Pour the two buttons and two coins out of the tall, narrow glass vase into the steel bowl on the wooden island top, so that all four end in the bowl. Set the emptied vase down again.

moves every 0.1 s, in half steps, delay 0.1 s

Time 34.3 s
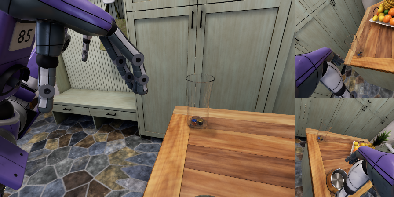C526 R479519298500600500589500546096t515488623i521606624m504606625r487607622e422513237 L460520384500600500411500454096t515512623i521394624m504394625r487393622e402509428

hold
Lt500501499i500498499
Lt500508497i500491496m500495498r500498499
Lt499515492i500485492m500486492r500491495
Lt501520487i500480486m500484489r500485490
Lt501516487i500482486m500485489r500483488
Lt499509491m500491492r500489492
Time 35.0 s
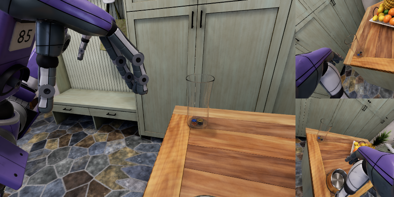C526 R479519298500600500589500546096t515488623i521606624m504606625r487607622e422513237 L460520384500600500411500454096t516530613i521378615m504379616r487381614e402509428

Lt499503496i500495495m500493494r500492494
Lr500495495
Lt500499501i500502501m500499500r500499499
L509504508496498497500t500495505i500506505m500505505r500504503
L520512522489496492500r500505504
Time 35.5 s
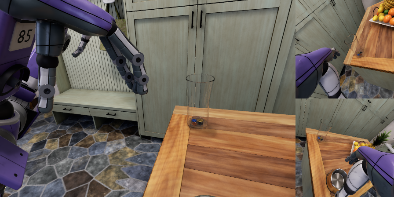C526 R479519298500600500589500546096t515488623i521606624m504606625r487607622e422513237 L460520384500600500411500454096t515535608i521372609m504371610r487371606e402509428

L536520537482496486500t500492505i500505503m500503501
L550528550475494481500t500500501i500501501m500501501
L559536556472492478500t500498501i500503502m500503501
L563542557472492478500t500491504i500507503m500505502
L565544555472492478500t500500499i500501500m500501500e487560546
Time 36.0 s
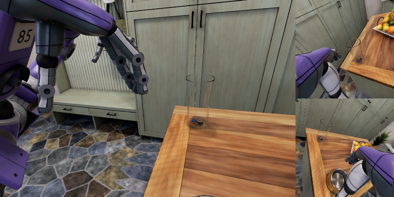C526 R479519298500600500589500546096t515488623i521606624m504606625r487607622e422513236 L473528395516597480414503449096t515529613i521378614m504377614r487375609e400523441

L567548553472490476500t500504498i500496498m500498499
L570550552472490476500m500497499
L570554550472492478500
L572558550472492478500t500501500
L572562548472490476500
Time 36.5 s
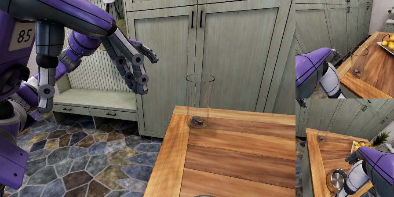C526 R479519298500600500589500546096t515488623i521606624m504606625r487607622e422513236 L493541408536583457419505441096t515531612i521376613m504376613r487375609e399541450

L573566542472490476500e499568516
Re500498502 L572568540472492476500e502562511
L571572536472492476500
L570574529472490478500
L567576521472490478500
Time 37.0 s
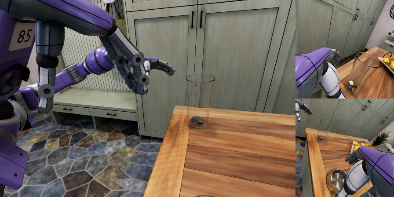C526 R479519298500600500589500546096t515488623i521606624m504606625r487607622e422513237 L513558419555560442425505434096t515531612i521376613m504376613r487375609e401559452

L564578516470490476500
L553574508472492478500
L541564500477492481500
L530552493483494485500
L520538494488496490500
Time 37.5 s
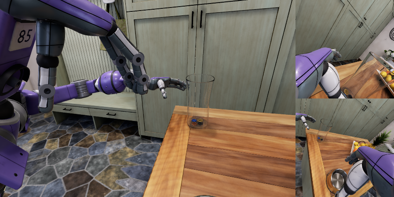C526 R479519298500600500589500546096t515488623i521606624m504606625r487607622e422513237 L528577421568533435431501428096t515531612i521376613m504376613r487375609e406578448

L511524496491496494500
Le503508496
hold
L500498500
Lt500499500i500501501
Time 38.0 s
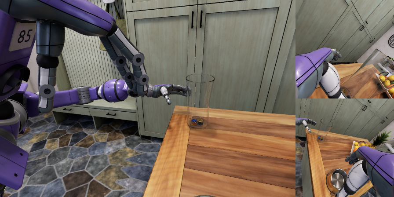C526 R479519298500600500589500546096t515488623i521606624m504606625r487607622e422513237 L530580420571527435432500426096t515531612i521376613m504376613r487375609e407581446

L512502490t500495503i500506504m500505504r500504504
L527504475i500506504
L542504461i500505504m500505504r500505504
L549504454i500504503m500505504r500506504
L549504454t500499500i500505503m500505503r500506504
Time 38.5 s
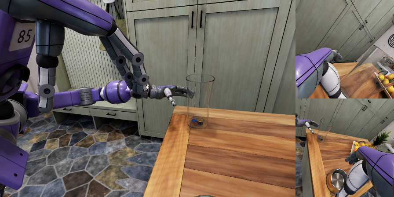C526 R479519298500600500589500546096t515488623i521606624m504606625r487607622e422513237 L537581414570527435432500427096t515526615i521383617m504381618r487380614e415582440

L544504459t500498501i500506503m500506503r500506503
L534502470t500496502i500505503m500505503r500506503
L523502478t500496503i500504503m500504503r500505503
L514502488t500496503i500504503m500504503
L507502495t500496503i500506503m500505503r500504502
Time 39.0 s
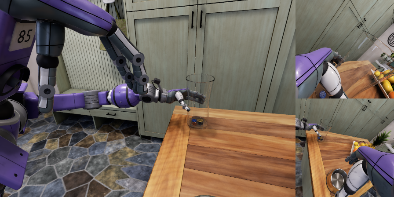C526 R479519298500600500589500546096t515488623i521606624m504606625r487607622e422513237 L546582405571527435432500427096t515521618i521390622m504389623r488390620e423582431

L503500496t500496502i500507503m500506502r500505502
Lt500493503i500506502m500506501
Lt500494503m500505500r500504501
Li500505500m500504500r500505500
Lt500496502i500505500m500504500
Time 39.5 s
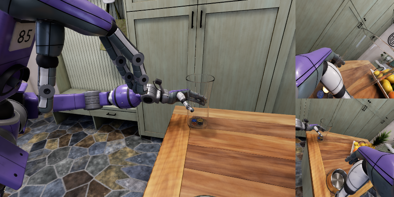C526 R479519298500600500589500546096t515488623i521606624m504606625r487607622e422513237 L547582404571527435432500427096t515513622i521399626m504398625r488396622e423582431

Lt500496502i500504500m500505500r500504500
Lt501500500i500504500m500505500r500505500
Li500504500m500505500r500505500
Li500504500m500505500r500505500
Li500498500m500505500r500505500
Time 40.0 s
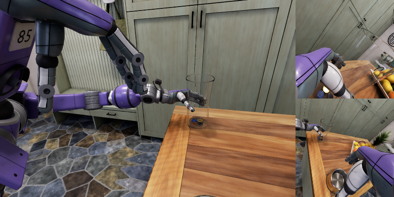C526 R479519298500600500589500546096t515488623i521606624m504606625r487607622e422513237 L547582405571527435432500426092t515512623i521406625m504405625r488404622e423582431

Lt500499500i500501500m499500500r500506500
Lt500480504i500511501m500505500
Lt501462504i500522500m500510499r500505500
Lt501453501i500527499m500514499r500508500
Lm500515499r500509500
L500488498t502453500i499531497m500519498e501486504
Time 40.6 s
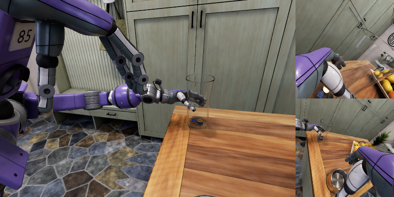C526 R479519298500600500589500546096t515488623i521606624m504606625r487607622e422513237 L547582404571527435432500426083t515505625i521408626m504407625r487407621e423582431

L501472492500502500500
L502452478507504497500m501519498
L503440462515506495500
L503442450522510492500
L507452442529514489500m501517498r501509500
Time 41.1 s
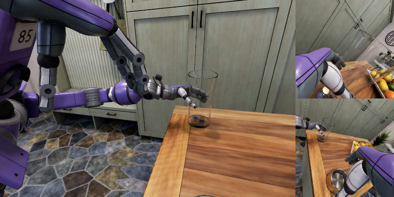C526 R479519298500600500589500546096t515488623i521606624m504606625r487607622e422513237 L547573399569531435430507429082t514505625i520408626m503408626r487408621e426576430

L508466438530514489500
L506472434530514489500e520474479
L506476426533514488500e521474475
L505482421531514487500e522478472
L505488420530514489500e522482468
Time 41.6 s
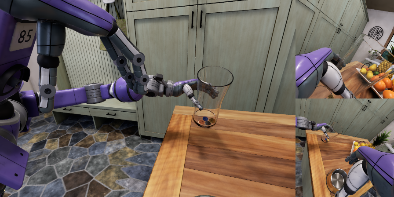C526 R479519298500600500589500546096t515488623i521606624m504606625r487607622e422513237 L549566380565543437424534445081t514505625i520409626m504409626r487409621e432569423

L504492415530514489500e523484464
L504498413530512489500e522488459
L502500413530514489500e525486456
L501506409533514488500e521486455
L498508412533514488500e521480455
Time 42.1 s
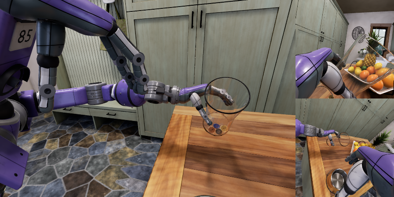C526 R479519298500600500589500546096t515488623i521606624m504606625r487607622e422513237 L551566357562554443423555469081t516505625i520409626m504409626r487410622e438566412

L496514414530514489500e516478456
L495518418530514489500e517488452
L494520426530512489500t501454500e512492458
L491522431529512489500e512496459
L492518448524510492500e506498471
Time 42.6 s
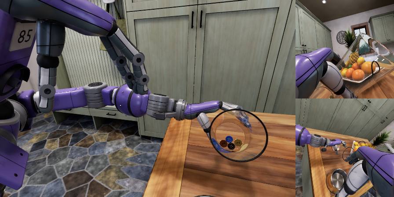C526 R479519298500600500589500546096t515488623i521606624m504606625r487607622e422513237 L550572334561563452427568496081t517505625i520409626m504410626r487410622e442563399

L491516462520508494500t499454500m500515498e506498477
L494510477513504494500e503498486
L496502491e501498496
Le502498500
L498496502t498454499i501530497
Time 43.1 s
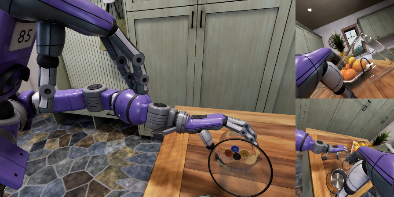C526 R479519298500600500589500546096t515488623i521606624m504606625r487607622e422513237 L548576327562566457430571508081t517506625i520409625m503410626r487410622e443563396

hold
L496496499507502495500
L494496497519504485500t497455499r501508500
L491494494528504479500
L489494492531506477500
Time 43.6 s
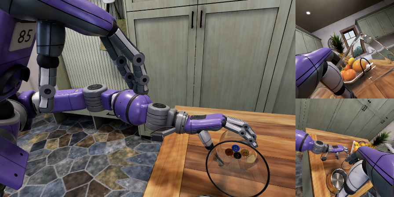C526 R479519298500600500589500546096t515488623i521606624m504606625r487607622e422513237 L548576327565565461435575516081t516506625i520410626m503410626r487411622e443564397

L485492491529506477500
L486492489528506479500
L486492487528506481500
L486492485528506483500
L486490487525504484500
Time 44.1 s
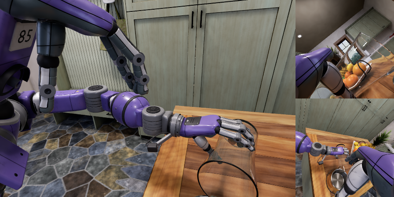C526 R479519298500600500589500546096t515488623i521606624m504606625r487607622e422513237 L545574324576560474452578540081t516506625i520410626m504410626r488411622e442564398

L488488488521502486500e500484500
L490488488519500487500e500486498
L490490488517502487500t496454500i501528497m501513498r500507500e503488496
L490492488516500489500e498486500
L491488492514500490500e500482498
